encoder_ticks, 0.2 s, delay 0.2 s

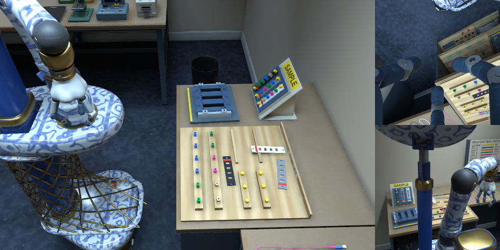R joints 11 -17 -43 111 -11 82 -82, 185 -269 343, 0 0 -100, 86 51 0, 44, tips 0 -31 146, 26 15 146, -25 14 146. Torso joints 535. Base. Camera 479 -916 962, 1 70 -71, 100 -2 -1
2170,1859,1557,3308,1918,2975,1115,44,0,-31,146,26,15,146,-25,14,146,535,0,0,2048

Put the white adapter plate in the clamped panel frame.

2171,1858,1559,3309,1917,2976,1116,48,0,-32,146,28,16,146,-27,16,146,535,64,-101,2045
